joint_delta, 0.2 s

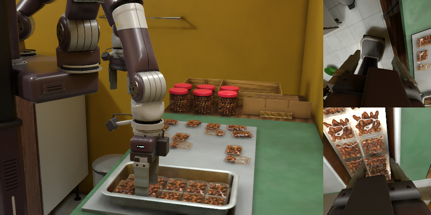R joints 104 33 46 71 -3 29 -43, -45 -596 845, -3 -1 -100, -86 -52 3, 69. L joints -37 40 -2 120 0 22 37, 348 -31 919, 0 0 -100, 0 -100 0, 94. Torso joints 731. Base. Camera -606 -1205 1248, 68 68 -26, 71 -70 1

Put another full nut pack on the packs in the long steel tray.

R500471495517501518499506 L500500500500500500499500
